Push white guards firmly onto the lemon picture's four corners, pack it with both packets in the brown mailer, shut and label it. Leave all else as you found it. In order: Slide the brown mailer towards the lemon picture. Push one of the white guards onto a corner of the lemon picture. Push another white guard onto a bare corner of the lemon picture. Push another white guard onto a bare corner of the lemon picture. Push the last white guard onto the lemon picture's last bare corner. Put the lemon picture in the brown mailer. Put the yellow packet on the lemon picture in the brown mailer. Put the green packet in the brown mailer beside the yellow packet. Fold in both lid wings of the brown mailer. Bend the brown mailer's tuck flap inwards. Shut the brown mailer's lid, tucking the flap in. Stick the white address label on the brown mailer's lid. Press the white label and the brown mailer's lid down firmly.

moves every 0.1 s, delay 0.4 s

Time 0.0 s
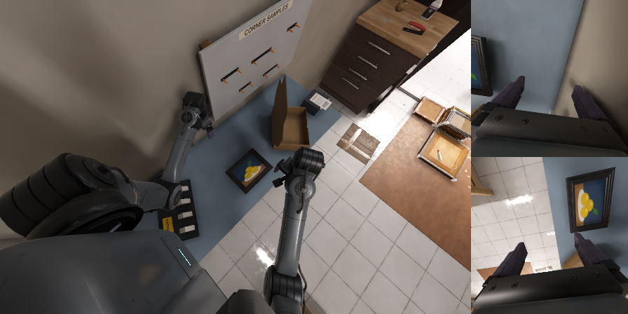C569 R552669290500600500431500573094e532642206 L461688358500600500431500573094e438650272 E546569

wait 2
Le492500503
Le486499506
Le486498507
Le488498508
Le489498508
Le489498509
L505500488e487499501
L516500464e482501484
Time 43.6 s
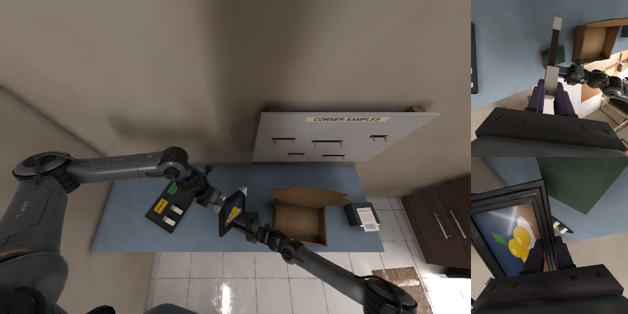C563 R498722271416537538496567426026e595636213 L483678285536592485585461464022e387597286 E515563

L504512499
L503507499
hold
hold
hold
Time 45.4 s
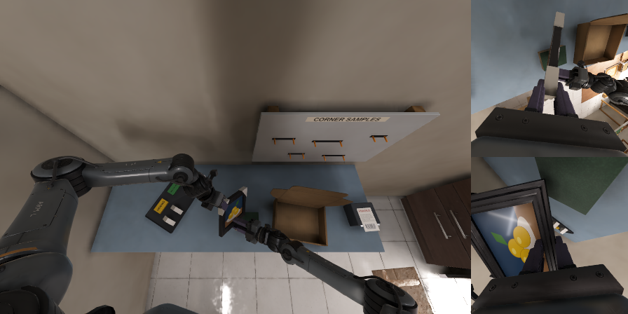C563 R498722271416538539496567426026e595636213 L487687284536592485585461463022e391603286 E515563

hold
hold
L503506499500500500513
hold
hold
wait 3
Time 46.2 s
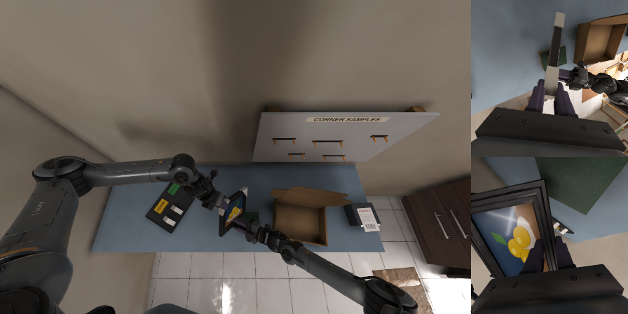C563 R498722271416538539495566425026e595636212 L487687284536592485584461463022e391603286 E515563

L496490502501500500505
L490474505
L481471509500498501500
L473480513499495502500
L465498514498489503500e475485488
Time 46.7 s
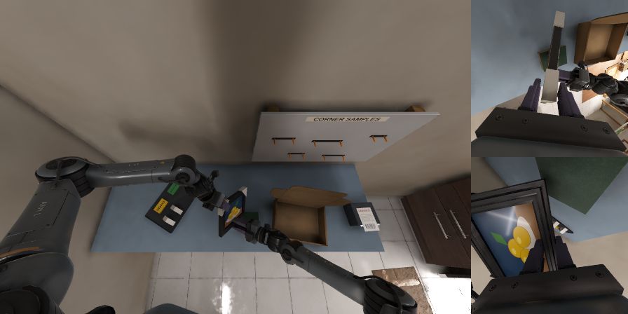C563 R498722271416537539496567426026e595636213 L487688283535592485584461463035e392604286 E515563

L457519514498482504500e474491482
R499496498497502502500 L452534511498476506500
R496491494490505505500 L452541506497472508500
R493488491484508508500 L455544502497469509500
R490487490479510510500 L455546501497468509500
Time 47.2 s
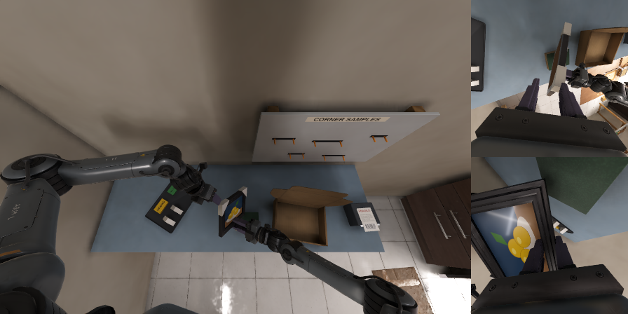C563 R498722271416537539496567426026e595636213 L476679289534593488588464471040e382595283 E515563

R489486490475511512500 L453546500497468509500
R488484491473512513500 L454545500497469509500
R489482493472513513500 L455545499497469509500
R489480495472513513500 L455545499497468509500
R490478498472513513500e503500492 L454545499497468509500
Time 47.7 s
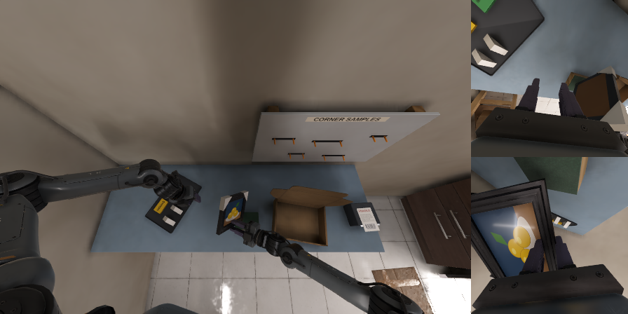C563 R495717268416538539480546413026e597636208 L450701292524597498595477523040e372597272 E515563

R492477501472513513500 L454545499497469509500
R494478504473513513500 L466534499498476507500
R495481504474512513500 L484516499499489504500
R496485505477511511500
R498491506482509508500
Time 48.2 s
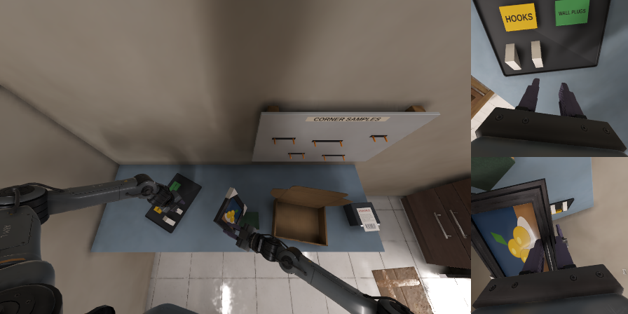C563 R488707264417539539453487413026e599637201 L424726292507600501566495575040e371604267 E515563

R498495504488506506500 L501499500501500500500
hold
L500500500500500500500
hold
hold
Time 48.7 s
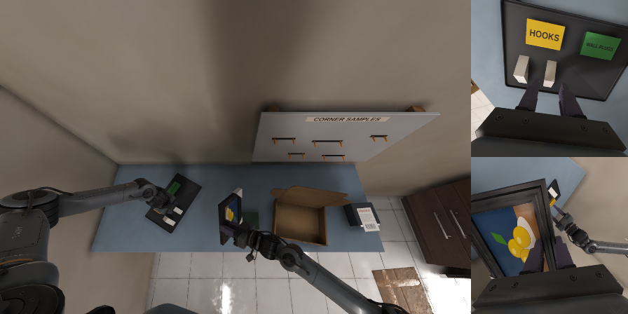C563 R486699267417540538445440442026e598638198 L415735291500600499549501587040e373609266 E515563

hold
L501509500
L501518500
L501521499e512511504
L499520500
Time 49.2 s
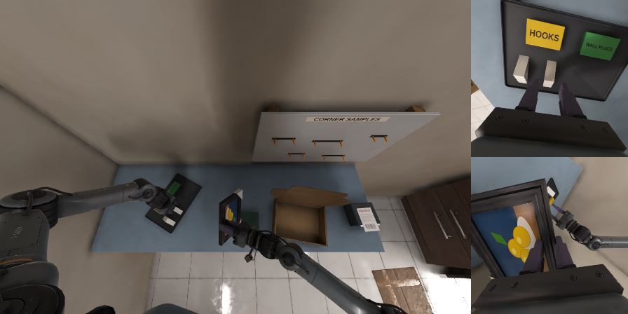C563 R486698267416540538445436446026e598638198 L415735291500600500548500588040e373608265 E515563

L499520501
L500519499
L501512499
L500504500
hold
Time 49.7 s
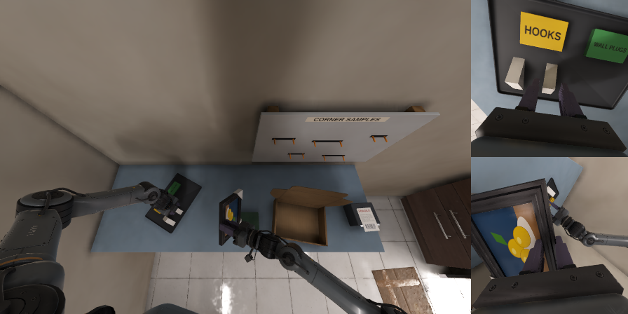C563 R486699267417540538445436446026e598638198 L415744291500600500548500588040e377613267 E515563

L500499500500500500479
hold
hold
L500500501
hold
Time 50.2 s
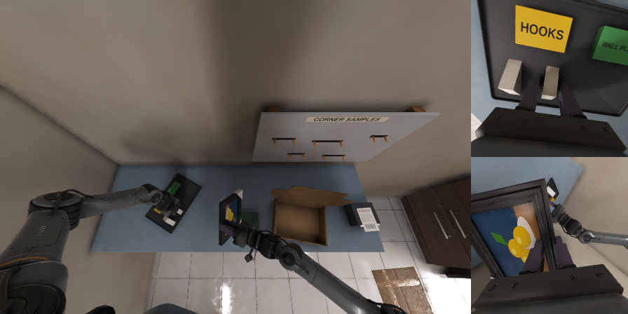C563 R486698267417540538445436446026e598638198 L415749291500600500548500588040e381617266 E515563

hold
L500500500
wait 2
L500482500
L502464500500501500500
L509456502501507498500
L521456502501515495500
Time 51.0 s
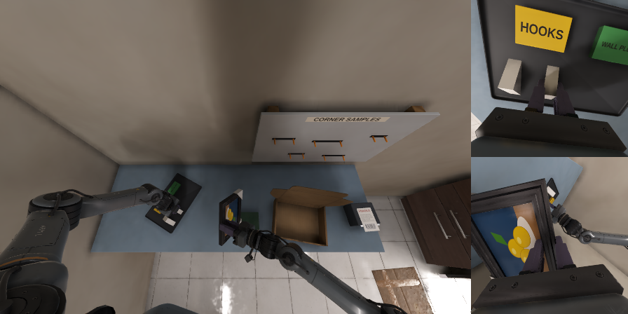C563 R486699267417540538445436446026e598638198 L416749291500600500548500588022e380617267 E515563

L533455502502524493500
L542454503503531492500
L546454503503533491500
L547454503503534490500
L546453502503534490500
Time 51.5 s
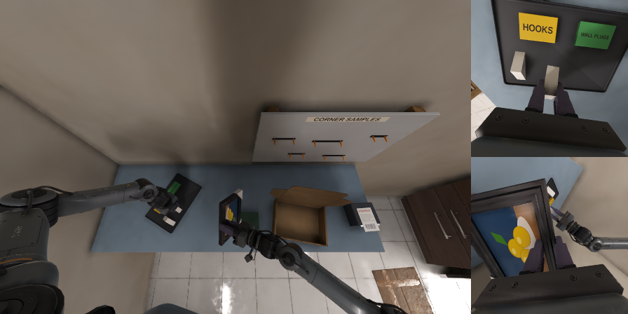C563 R486698267416540538445436446026e598638198 L420732291503600501558497582022e372607266 E515563

L546453502503533491500e505487515
L546454501503533491500
L544456501503533491500
L542460498502529491500
L539466495502524493500
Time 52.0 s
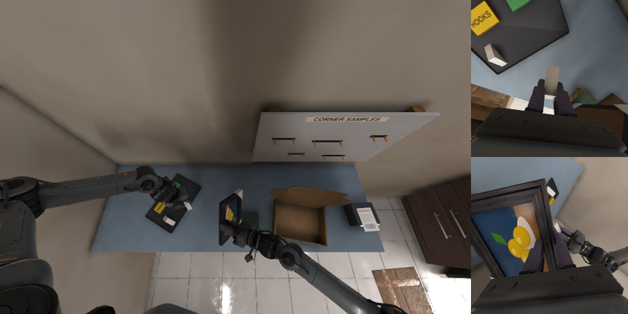C563 R486699267417540538445436446026e598638198 L442709292519598500591482539022e370598270 E515563

L536473491502517495500
L533479489501511497500
L530483487500508498500
L528485488500507498500
L517491492500505498500
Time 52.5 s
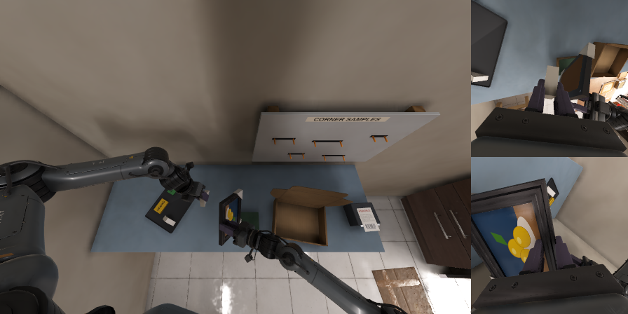C563 R486698267417540538445436446026e598638198 L468683292533594490591465477022e377594280 E515563

hold
L499500500500500500500
hold
L500501500
L502505500
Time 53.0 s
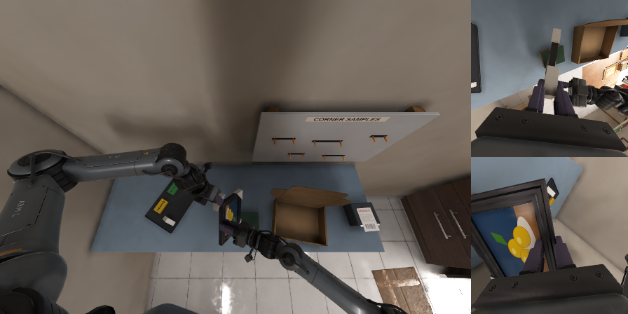C563 R486698267417540538445436446026e598638198 L483674286535592485584462462022e387596286 E515563

L503509499
L504512498
L504512498e505503502
L505512498
L505512499
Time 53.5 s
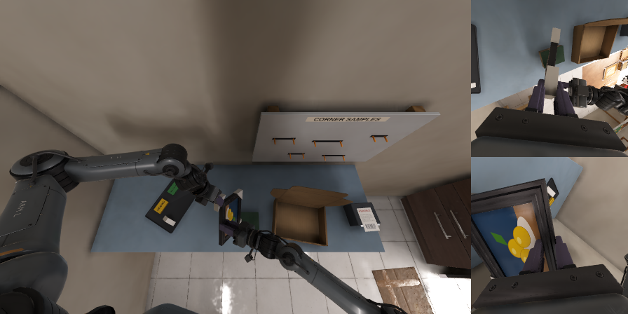C563 R486698267417540538445436446026e598638198 L483675286535592485584462462022e387596287 E515563

L505512498
L504511498
L503507499
hold
hold
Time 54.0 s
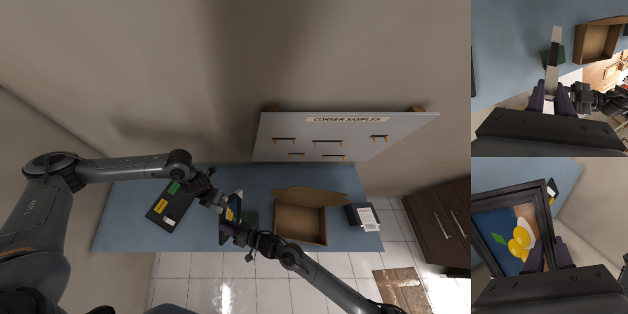C563 R486698267417540538445436446026e598638198 L486682285535592485584462462022e390599287 E515563

hold
L500500500500499500490
hold
L500500500500500500500
hold
hold
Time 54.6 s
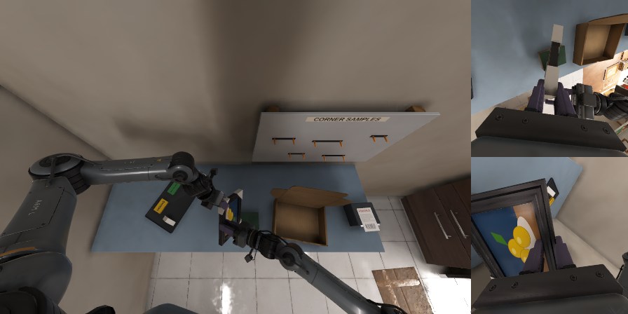C563 R486698267417540538445436446026e598638198 L487684284535592485584462462023e391601287 E515563

hold
L500501500
L501503500
L502504499
L502505499
L501505499
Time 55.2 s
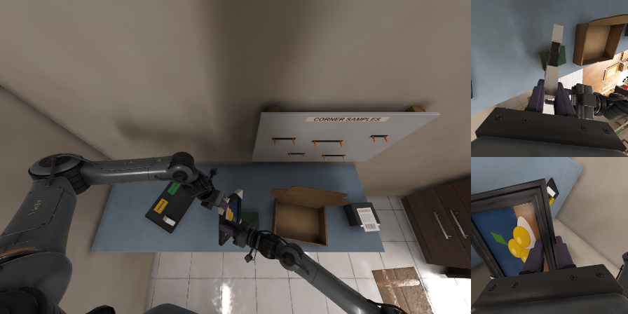C563 R486698267417540538445436446026e598638198 L487685284536592485584462463022e391601287 E515563

hold
L501504498
hold
hold
L501503499500500500513
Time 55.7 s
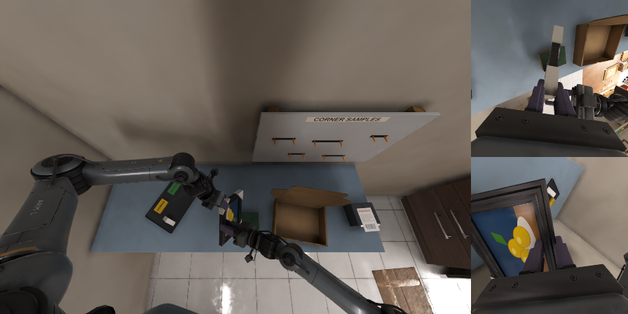C563 R486699267417540538445436447026e598638198 L487686284536592485584461463022e391602287 E515563

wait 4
L501502499
L497491502501500500505
L490474505
L478471511500497501500
L467485515499492502500
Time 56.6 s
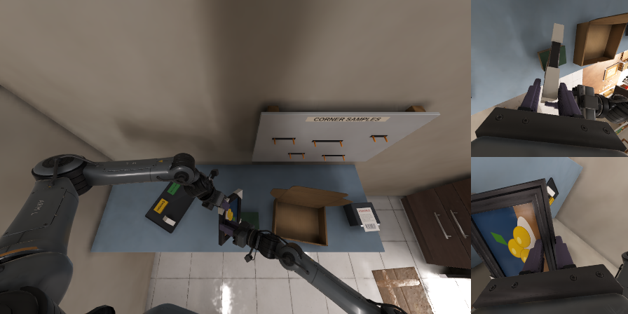C563 R486698267416540538445436446026e598638198 L487687284536592485584461463035e392602287 E515563

L458506514498486504500
L452525508497479506500
R501498502497502502500 L450537501497474507500
R502496507490505505500 L449543494497471508500
R503493513484508507500 L449545490497470509500
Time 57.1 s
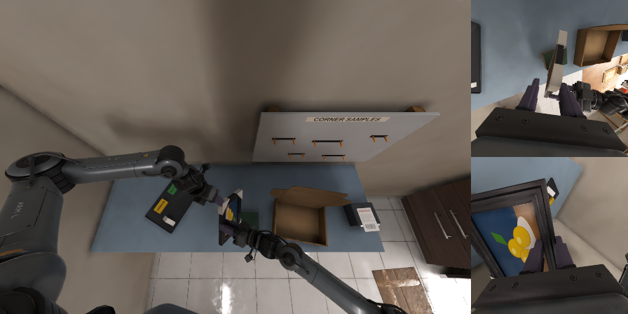C563 R486698267416540538445436446026e598638198 L478678288535593487587463467040e384595284 E515563

R505492519479510509500 L449544488498470509500
R506492522475511512500e497500509 L449544487498469509500
R507493524473513513500 L449544487497469508500
R509495526472514512500 L450544488497470508500
R510498525472514513500 L449544486497470509500e498508491
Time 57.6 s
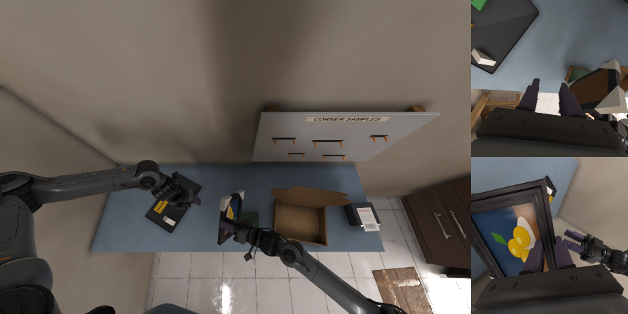C563 R487697270417540538446426460026e597639198 L451697288526597497596475515040e370596271 E515563

R511500525472514513500 L450544486497470509500e501510494
R512502525471513513500 L450543487498470509500
R512504523472513513500 L461533489498477507500
R513506521473513512500 L482515495499489503500
R511507517476511510500
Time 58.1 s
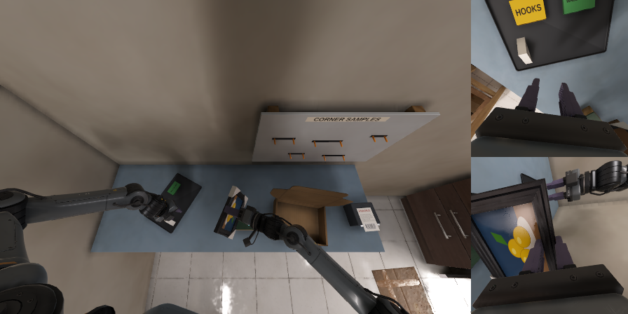C563 R491694283416540537464408517026e594640202 L423722280509600501573492567040e365599262 E515563

R509506514481509508500
R506505508487506505500
R502502503494503503500 L500500500
hold
R500499500
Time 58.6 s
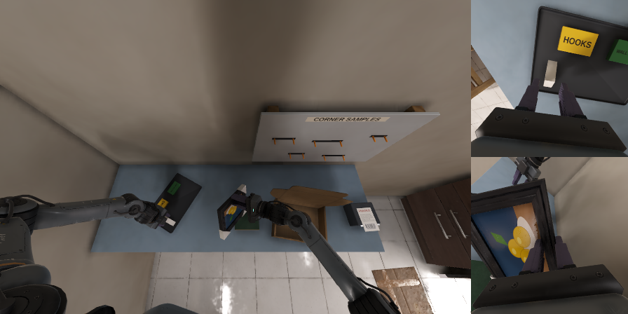C563 R497697295416539537494426567026e589642207 L407736276500600500548500588040e366604260 E515563

hold
L500504500
R500500500499500501500 L500513500
L500519500
L501521500
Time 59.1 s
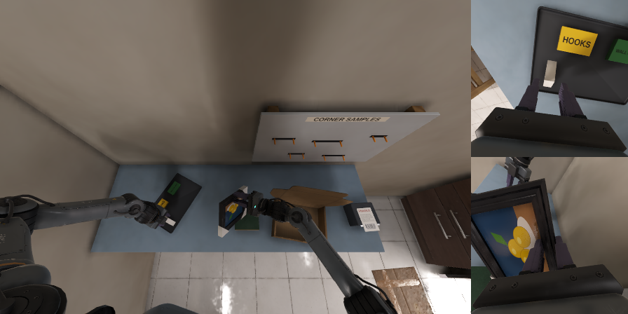C563 R499698297416540537502434575026e587642208 L407735276500600500548500588040e366604260 E515563

L500520500
L500520499
L500515500
L500507500
hold
